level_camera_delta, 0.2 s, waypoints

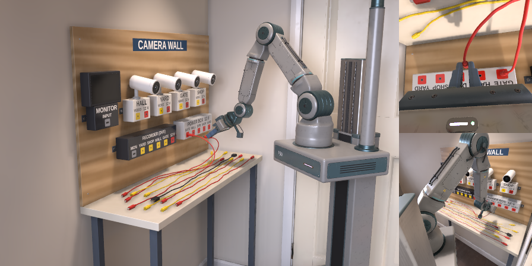R 51 404 2020, -67 60 43, -54 0 -84, 11. Base. Camera 542, 0 19 98, 100 0 0

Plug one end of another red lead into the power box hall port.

R480481481499490500489 B500500500
